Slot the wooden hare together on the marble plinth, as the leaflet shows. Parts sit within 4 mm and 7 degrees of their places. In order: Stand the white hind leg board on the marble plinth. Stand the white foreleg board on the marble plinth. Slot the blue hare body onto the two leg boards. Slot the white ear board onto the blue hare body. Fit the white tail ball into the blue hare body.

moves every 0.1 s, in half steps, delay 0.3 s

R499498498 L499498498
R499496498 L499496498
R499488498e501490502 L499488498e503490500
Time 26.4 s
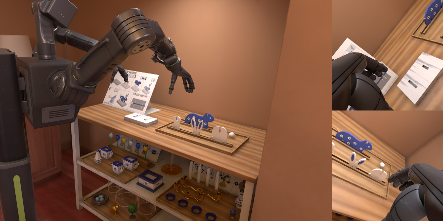C517 R521556508500600500578500562081t513490603i518589604m503590605r489590602l476588586e482499422 L439567602500600500422500438081t513510603i518411604m503410605r489410602l476412586e347505595

R499478498e501478502 L499478498e503478500
R499464498e501464502 L497464500e503464500
R496452498e501454502 L497452500e501454502
R496442498e500446503 L499440498e500446500
R496434498e498444501 L499434498e500442497
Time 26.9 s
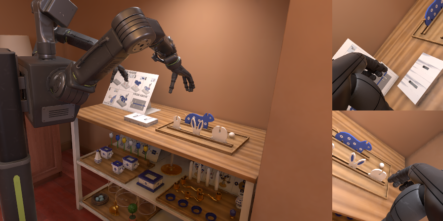C517 R521554508500600500578500562081t513490603i518589604m503590605r489590602l476588586e482497422 L439565602500600500422500438081t513510603i518411604m503410605r489410602l476412586e347504595

R499436498e498444501 L498438497e500444497
R499440498e500446503 L498442497e502446499
R499444498e501446502 L499444498e503446500
R499444498e501446502 L499444498e503446500
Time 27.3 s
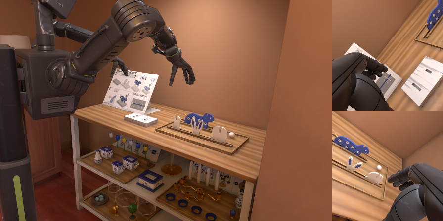C517 R521546508500600500578500562081t513490603i518589604m503590605r489590602l476588586e482489422 L439556602500600500422500438081t513510603i518411604m503410605r489410602l476412586e347495595

R499446498e501446502 L497446500e503446500
R499446498e501446502 L497446500e501446502
R499446498e502446503 L497446500e503446500
R499446498e501446502 L499444498e503446500
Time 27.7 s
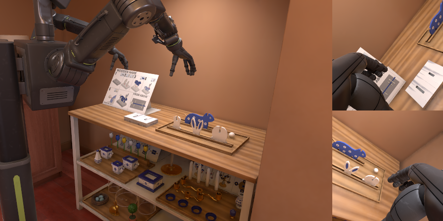C517 R521536508500600500578500562081t513490603i518589604m503590605r489590602l476588586e482480421 L439547602500600500422500438081t513510603i518411604m503410605r489410602l476412586e346486594

R499446498e501446502 L499446498e503446500
R499446498e501446502 L499446498e503446500
R497444500e501446502 L499446498e503446500
R496444498e501446502 L498446497e503446500
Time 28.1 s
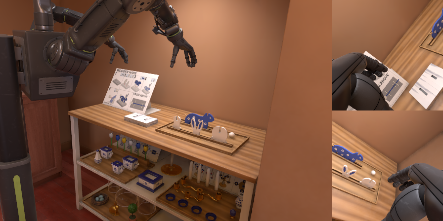C517 R521527508500600500578500562081t513490603i518589604m503590605r489590602l476588586e482471422 L439538603500600500422500438081t513510603i518411604m503410605r489410602l476412586e346477595

R498446497e501446502 L498446497e503446500
R498446497e501446502 L496444498e503446500
R499446498e501446502 L497444500e503446500
R499446498e502446503 L499446498e503446500
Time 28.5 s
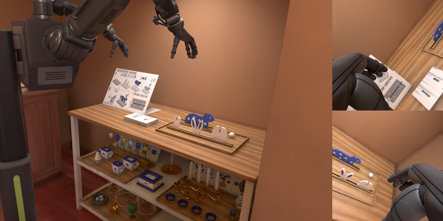C517 R521518508500600500578500562081t513490603i518589604m503590605r489590602l476588586e482462422 L439529602500600500422500438081t513510603i518411604m503410605r489410602l476412586e346469595

R499446498e502446503 L499448498e503446500
R499448498e502446503 L499448498e504446502
R497454500e502446503 L499454498e504448502
R496464498e502454503 L498462497e505456504
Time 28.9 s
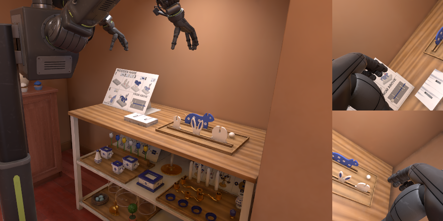C517 R521509508500600500578500562081t513490603i518589604m503590605r489590602l476588586e482453421 L439520602500600500422500438081t513510603i518411604m503410605r489410602l476412586e346460595

R496476498e502470503 L496476498e504470502
hold
R499494498
L499496498
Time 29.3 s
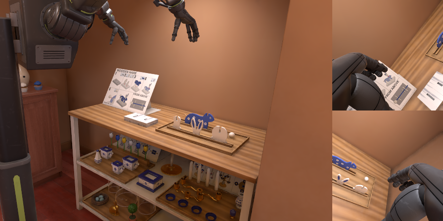C517 R521502508500600500578500562081t513490603i518589604m503590605r489590602l476588586e482445422 L439512602500600500422500438081t513510603i518411604m503410605r489410602l476412586e347451595

hold
hold
R477490490
R454484483
R428482475
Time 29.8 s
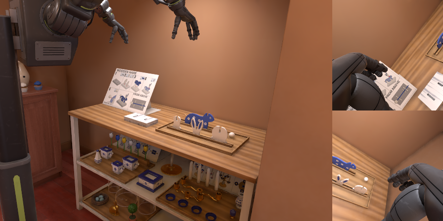C517 R521500508500600500578500562081t513490603i518589604m503590605r489590602l476588586e482443422 L439511602500600500422500438081t513510603i518411604m503410605r489410602l476412586e347449595

R415486472
R422498475
R441512480
R466514489
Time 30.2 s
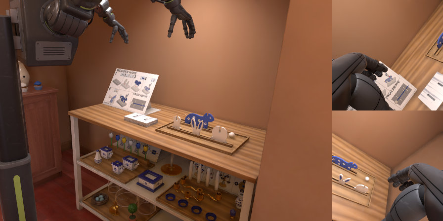C517 R515499507500600500578500562081t513490603i518589604m503590605r489590602l476588586e480442418 L439511603500600500422500438081t513510603i518411604m503410605r489410602l476412586e347449595

R485510494
hold
hold
hold
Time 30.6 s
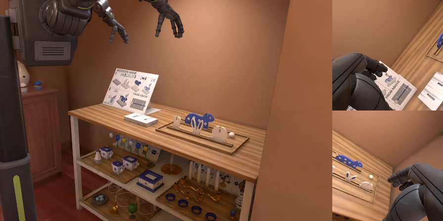C517 R504500503500600500578500562081t513490603i518589604m503590605r489590602l476588586e476442414 L439511602500600500422500438081t513510603i518411604m503410605r489410602l476412586e347449595

hold
hold
R498498497 L498498497
R498498497 L498498497
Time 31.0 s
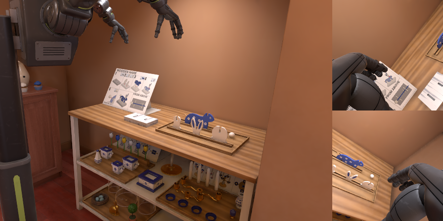C517 R504500503500600500578500562081t513490603i518589604m503590605r489590602l476588586e476442414 L439511603500600500422500438081t513510603i518411604m503410605r489410602l476412586e347449595

hold
R496498498
L496498498
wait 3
B503498494
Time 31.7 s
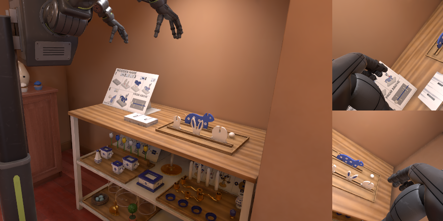C517 R504500503500600500578500562081t513490603i518589604m503590605r489590602l476588586e476442414 L439511602500600500422500438081t513510603i518411604m503410605r489410602l476412586e346449595

B510493484
B517488472
B522483462
B528478452
B533474443
